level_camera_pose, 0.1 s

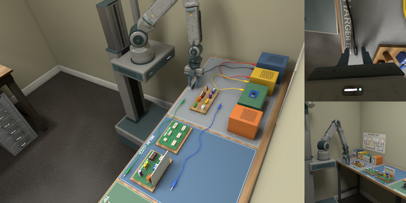R 134 929 1098, -11 97 -23, 91 0 -42, 34. Camera 948, -9 68 72, 99 13 0
R533732525489597477591500458034

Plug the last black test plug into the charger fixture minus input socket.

R534733525489597476591500458034
